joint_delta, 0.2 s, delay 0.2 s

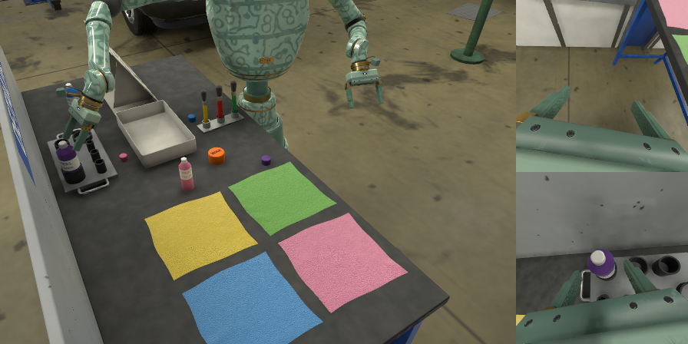R joints 86 79 -116 75 61 -52 106, 423 -717 153, 29 -58 -76, -90 -43 -1, 76. L joints -18 42 -5 128 36 -72 52, 382 328 108, 64 0 -77, 0 -100 0, 110. Torso joints 430. Base. Camera 1547 -421 885, -73 20 -65, 26 96 0

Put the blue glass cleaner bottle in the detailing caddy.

R511515508527502474505500 L499500501501500500500500 B500500500
